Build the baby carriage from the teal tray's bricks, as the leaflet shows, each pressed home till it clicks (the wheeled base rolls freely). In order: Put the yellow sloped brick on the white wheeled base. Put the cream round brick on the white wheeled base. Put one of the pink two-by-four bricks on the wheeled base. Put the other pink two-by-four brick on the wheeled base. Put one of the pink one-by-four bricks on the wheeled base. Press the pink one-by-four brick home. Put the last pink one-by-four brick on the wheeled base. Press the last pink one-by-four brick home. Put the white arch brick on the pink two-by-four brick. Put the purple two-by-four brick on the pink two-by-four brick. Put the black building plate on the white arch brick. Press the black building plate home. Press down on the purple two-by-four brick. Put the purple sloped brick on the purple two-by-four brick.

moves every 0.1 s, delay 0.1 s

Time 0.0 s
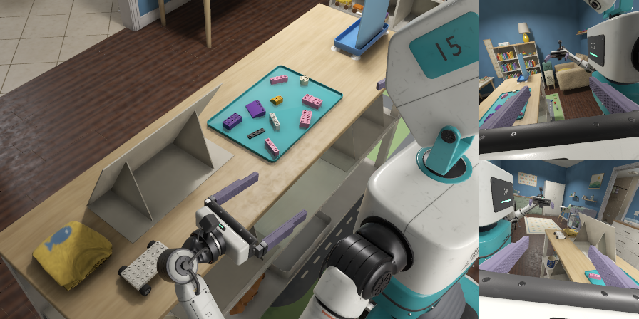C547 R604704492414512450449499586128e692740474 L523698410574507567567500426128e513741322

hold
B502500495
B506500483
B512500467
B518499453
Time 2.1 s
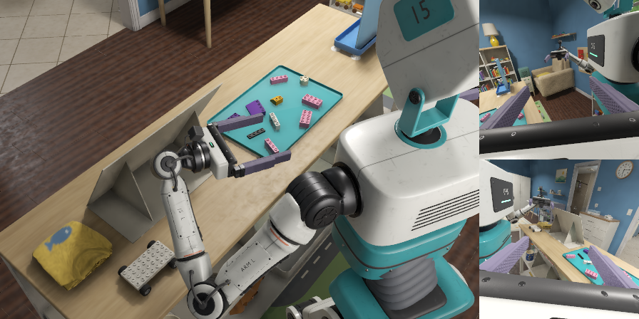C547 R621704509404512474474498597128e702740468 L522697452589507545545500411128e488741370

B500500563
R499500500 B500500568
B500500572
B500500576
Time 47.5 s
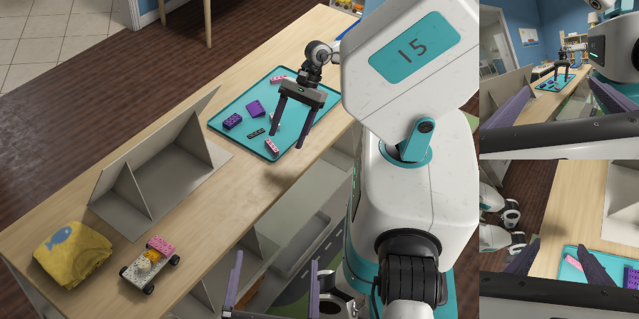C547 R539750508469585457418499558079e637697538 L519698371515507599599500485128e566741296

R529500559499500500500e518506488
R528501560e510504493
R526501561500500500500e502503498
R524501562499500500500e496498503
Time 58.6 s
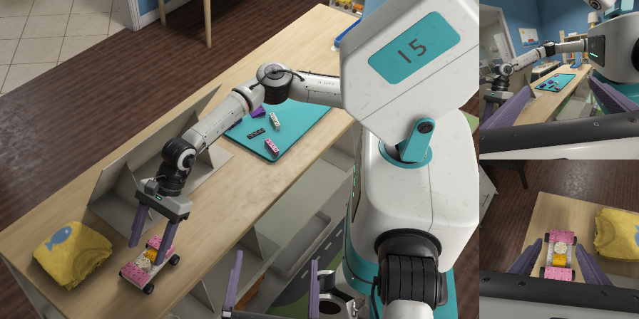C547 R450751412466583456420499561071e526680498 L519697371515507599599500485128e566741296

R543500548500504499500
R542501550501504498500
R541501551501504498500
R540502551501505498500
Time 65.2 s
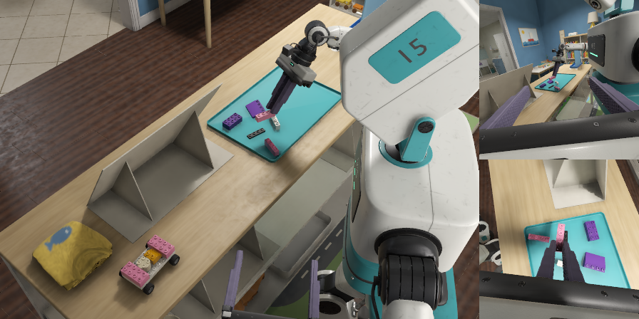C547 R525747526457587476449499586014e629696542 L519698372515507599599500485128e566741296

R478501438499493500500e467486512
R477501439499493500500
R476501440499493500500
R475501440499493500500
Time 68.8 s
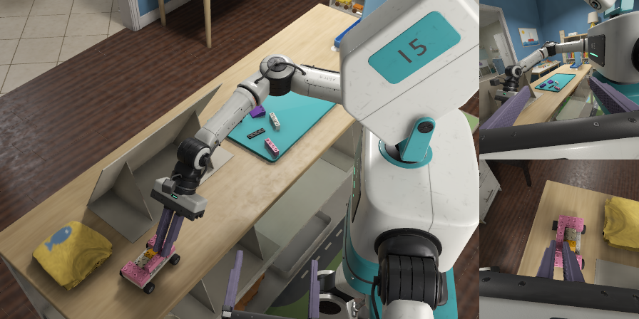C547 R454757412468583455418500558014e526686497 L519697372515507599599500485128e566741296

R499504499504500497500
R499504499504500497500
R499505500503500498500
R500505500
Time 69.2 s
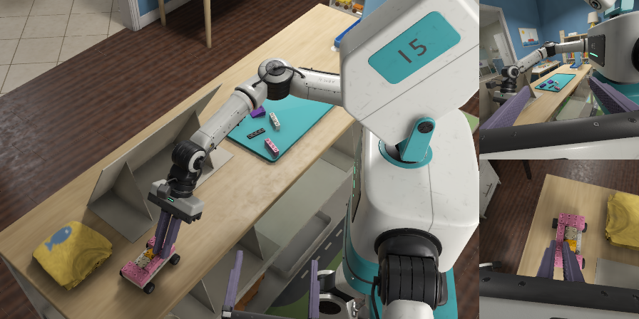C547 R453759412471587459418500557014e524686492 L519698371515507599599500485128e566741296

R500504501
hold
hold
hold
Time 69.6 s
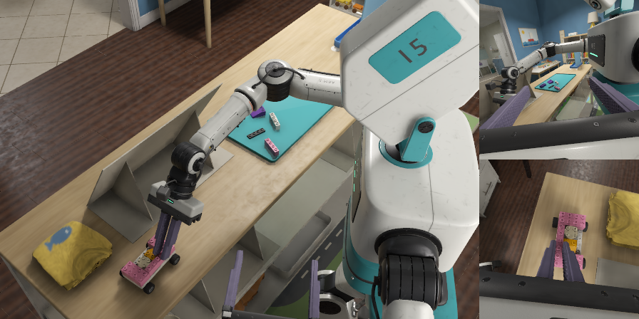C547 R453760412471587459418500557014e524686492 L519697371515507599599500485128e566741296

hold
R500500500500500500510
R500500500500500500506
hold
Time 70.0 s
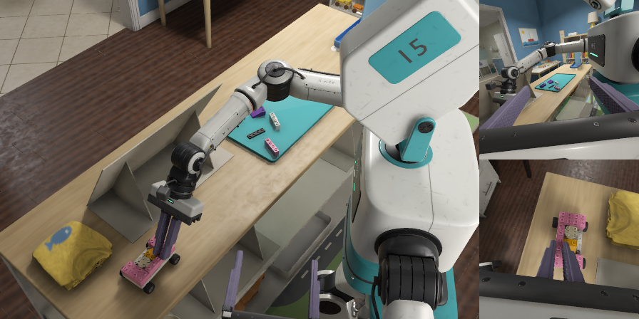C547 R453760412471586459418500557014e524686493 L519698371515507599599500485128e566741296

hold
hold
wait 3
R500497500
R500493500
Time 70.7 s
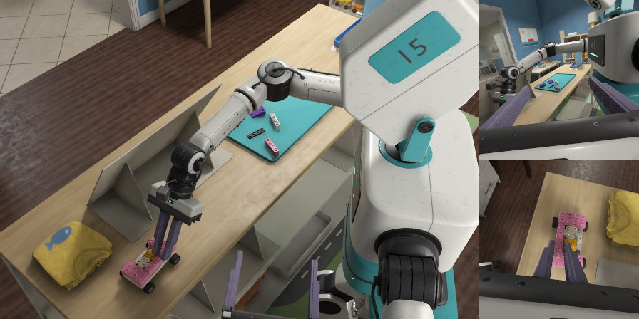C547 R453760412471587459418500557020e524686492 L519698371515507599599500485128e566741296

R500491500
R500492499
R499496491
R499500482
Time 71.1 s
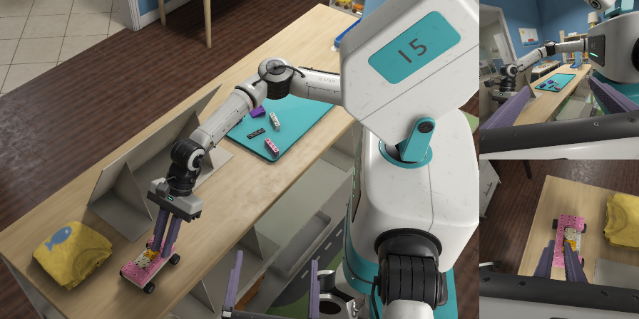C547 R453756412471587459418500558020e524684491 L519697372515507599599500485128e566741296

R499503481
R499504485
R499506492
R500507497501500500500
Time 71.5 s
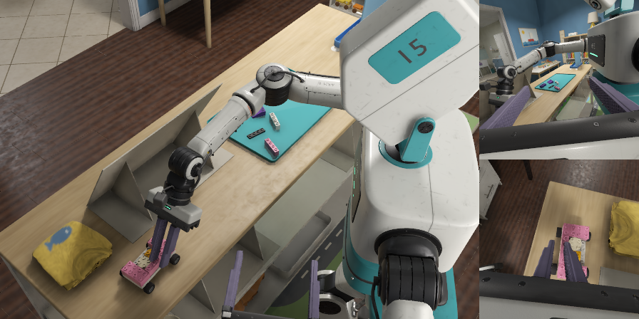C547 R453757404472587459418500557020e523686486 L519698371515507599599500485128e566741296

R501510501
R502513502501499499500
R502515503501499498500
R502513502501500498500
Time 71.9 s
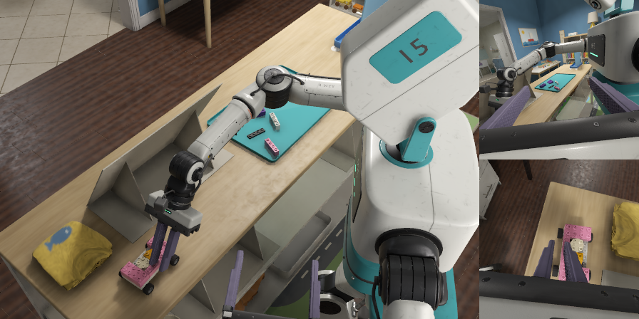C547 R453759404471587459418499557020e522686485 L519697371515507599599500485128e566741296

R504514502
hold
hold
hold
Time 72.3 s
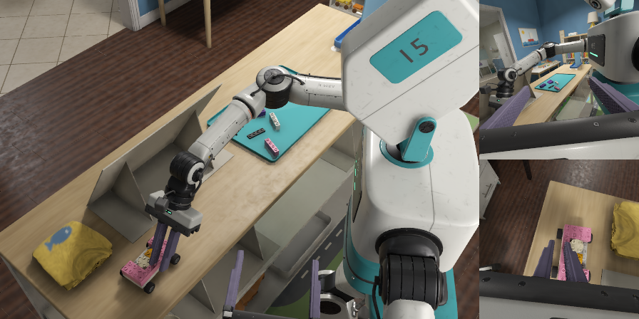C547 R453759404470586459418499557020e523686486 L520697372515507599599500485128e566741296

R502507501501500497500
R501499501500501498500
R502491503499503499500
R505482509499507500500
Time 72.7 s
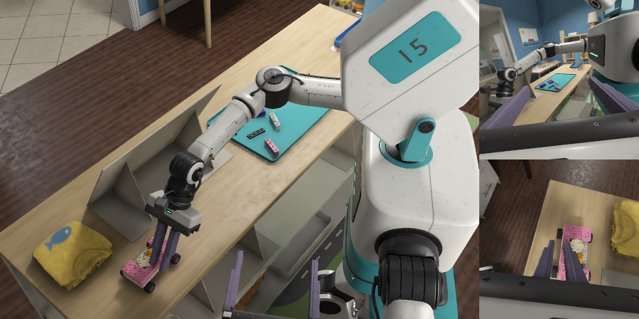C547 R453759404471587460419500558020e523685487 L519698371515507599599500485128e566741296

R514480523500516500500
R522485536500525499500
R526491541500530499500
R526496542500531499511e515466519
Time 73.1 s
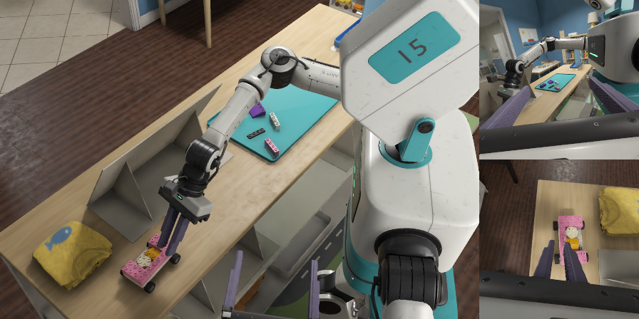C547 R460751416460586469438500579020e528671498 L519697371515507599599500485128e566741296

R525499541500532499500
R525500541501533499500
R525501541501533499500
R525501540501532499500
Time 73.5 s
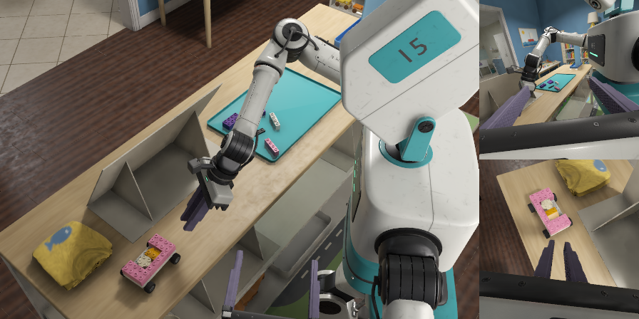C547 R471750433451586491482500598028e533662503 L519697371515507599599500484128e566741296

R526501541501532499500e506490504
R528501542501533500500e506491504
R530500544501533500500e507492507
R533500547501533499500e508494510
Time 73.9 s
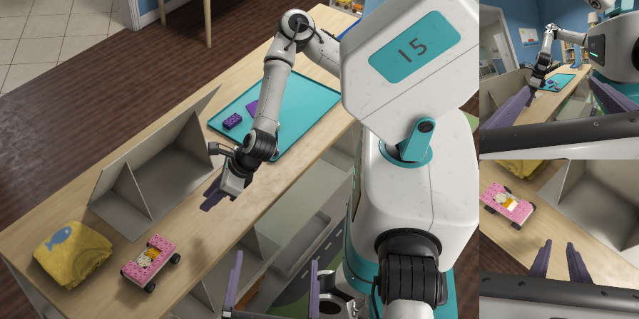C547 R483751451452586514529501596031e536658506 L519698371515507599599500485128e566741296

R536500550501532499500e510496514
R538501552501531499500e514496520
R539501553501528499500e518498525
R540500553501524499500e524499530
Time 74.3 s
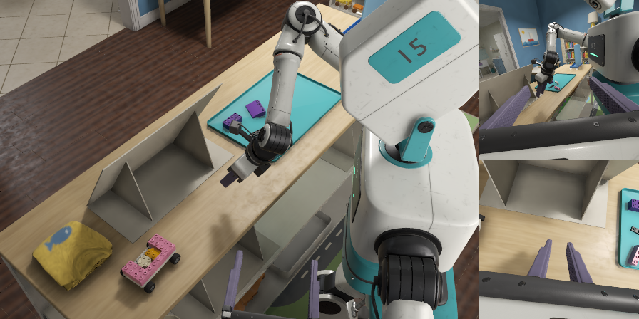C547 R499750472463587534569501572031e543657515 L519698371515507599599500485128e566741296

R540500552501519499500e530501534
R540501551500515499500e537511540
R539504551500511499500e545525546
R537508550501508499500e551535546
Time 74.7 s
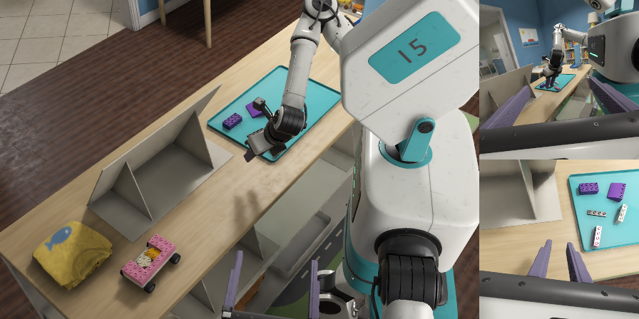C547 R516750494473587542586501552031e560662533 L519697371515507599599500485128e566741296

R532517544501505499500e550539537
R523520532501503499500e538533524
R511513516e517518509
hold
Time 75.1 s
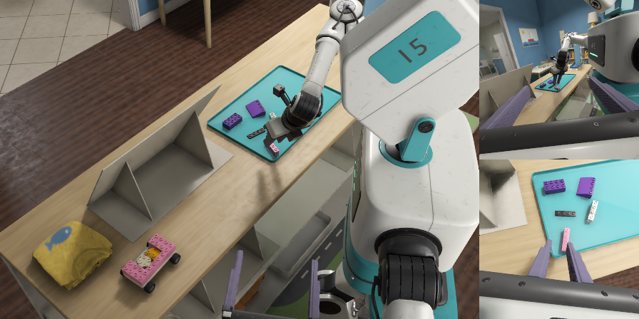C547 R529757510477587544589500546031e577675544 L519697372515507599599500485128e566741296

R500500500
hold
R500501501
R498506504e502507502
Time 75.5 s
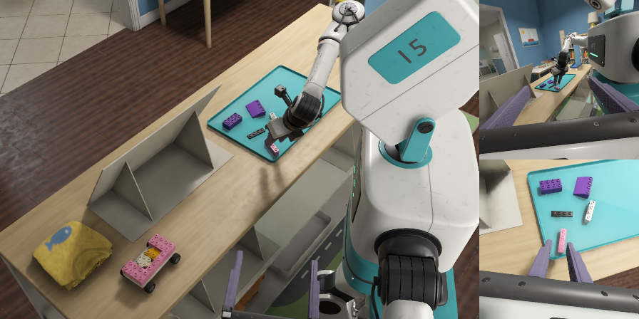C547 R529757511477587544589500546031e577675544 L519697372515507599599500485128e566741296

R497511508e505514503
R500515506e504513503
R503516501e500511501
R505516499e499512500
